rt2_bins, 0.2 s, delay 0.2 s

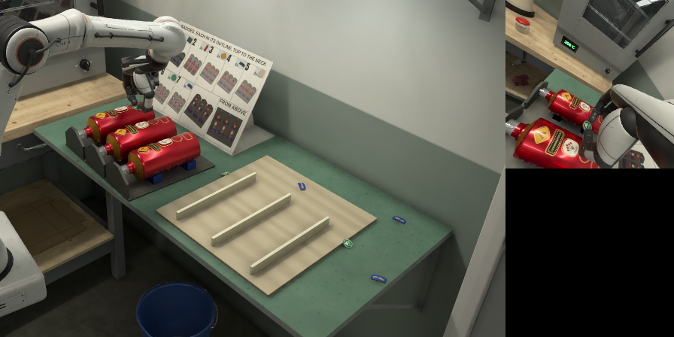R 616 254 128, -1 -2 -100, 1 100 -2, 7, tips 25 47 154, 25 86 156, 9 64 89, -15 61 79, -31 59 72. Base. Camera -87 -1138 949, 53 65 -55, 80 -60 7

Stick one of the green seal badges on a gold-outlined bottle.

0 133 146 121 128 128 138 255 128 127 129 128 129 128 128 128 130 128 128 128 128 128 128 128 128 128
